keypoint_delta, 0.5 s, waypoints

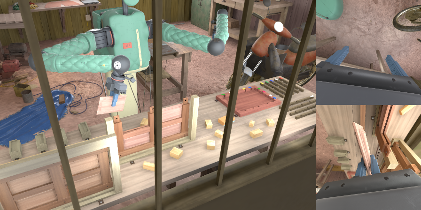R -234 718 1151, -27 95 -18, 70 6 -72, 13. L 518 755 2230, 0 100 0, 86 0 51, 110. Base. Camera 1038, 0 54 84, 100 0 0

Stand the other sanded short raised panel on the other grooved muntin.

R580460463578515535549511547 L501501500 B500500500
